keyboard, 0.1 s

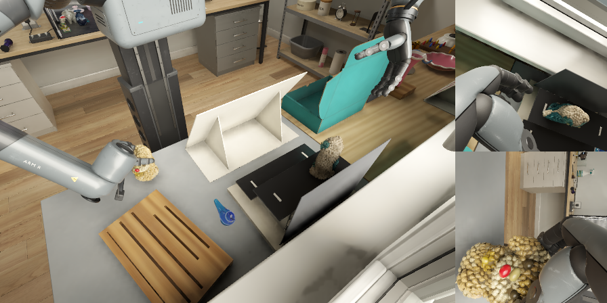R -286 555 493, 33 72 61, -91 6 42, 70, tips 17 0 125, 28 92 127, 6 82 125, -13 41 58. L 369 310 557, -74 56 -38, -67 -67 32, 96, tips 17 13 122, 29 -106 123, 6 -107 125, -18 -107 121. Base. Camera 665, 0 73 68, 100 0 0

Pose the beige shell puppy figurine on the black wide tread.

R> r10 x15 ring 0 1 -1 L> x1
